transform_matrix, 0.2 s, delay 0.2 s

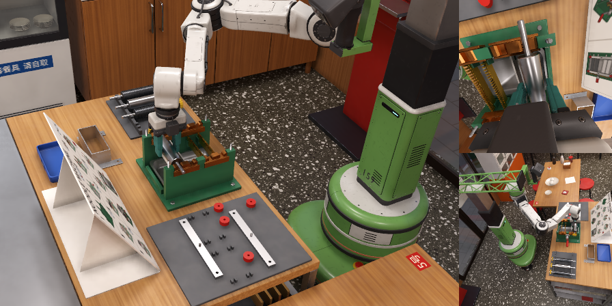R 816 -33 943, 0 0 -100, 100 1 0, 43. Base. Camera 1322 1177 1953, -40 -68 -61, -88 46 6
matrix: -0.013 1.000 0.002 0.816 1.000 0.013 -0.001 -0.033 -0.001 0.002 -1.000 0.943; gripper: 0.043
base: 0.000 0.000 0.000

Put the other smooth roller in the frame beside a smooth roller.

matrix: 0.009 1.000 0.001 0.815 1.000 -0.009 -0.001 -0.033 -0.001 0.001 -1.000 0.965; gripper: 0.040
